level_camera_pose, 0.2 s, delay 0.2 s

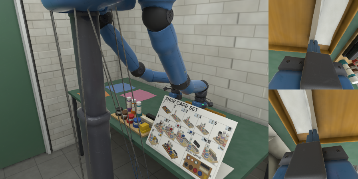R 394 625 1152, -7 100 -5, 80 9 60, 3. L 273 623 1315, -6 100 -6, -79 -8 -60, 3. Base. Camera 680, -1 33 94, 100 3 0
R598656538493600495580509560003 L568656579494600494421492440003 B500500500

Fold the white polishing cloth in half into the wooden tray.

R602660541498600498580503560006 L572660581497600498421497439005
